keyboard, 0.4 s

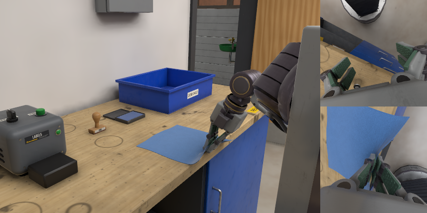R 164 390 800, -32 92 24, 72 40 -56, 3. L -211 279 131, 0 100 0, 14 0 -99, 112. Camera 413, 0 31 95, 100 0 0

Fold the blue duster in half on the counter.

R> a2 r4 w2 k2 l3 x3
